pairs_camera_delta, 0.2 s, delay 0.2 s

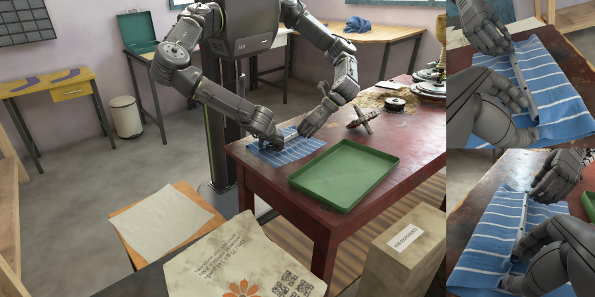R 150 -12 985, -20 55 81, 92 -19 35, 27, tips 13 20 104, 17 60 105, 3 59 105, -10 59 102, -23 61 92. L 301 -71 1061, -20 55 81, 74 -46 49, 27, tips 12 -20 104, 18 -59 105, 3 -59 106, -11 -59 102, -23 -61 92. Base. Camera 1305, -7 -85 -52

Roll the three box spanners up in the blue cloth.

R: position x=+19 y=-5 z=-41 rotation rx=-13.3 ry=+5.3 rz=-6.8 grip=-1 thumb thumb_x=+0 thumb_y=+0 thumb_z=+0 index index_x=+0 index_y=-1 index_z=+0 middle middle_x=+0 middle_y=+0 middle_z=+0 ring ring_x=+0 ring_y=+0 ring_z=+0 little little_x=+0 little_y=+0 little_z=+0 | L: position x=+19 y=-5 z=-40 rotation rx=-13.2 ry=+5.2 rz=-6.6 thumb thumb_x=+0 thumb_y=+0 thumb_z=+0 index index_x=+0 index_y=-1 index_z=+0 middle middle_x=+0 middle_y=+0 middle_z=+0 ring ring_x=+0 ring_y=+0 ring_z=+0 little little_x=+0 little_y=-1 little_z=+0 | base forward=+0 left=+0 turn_left=+0.0
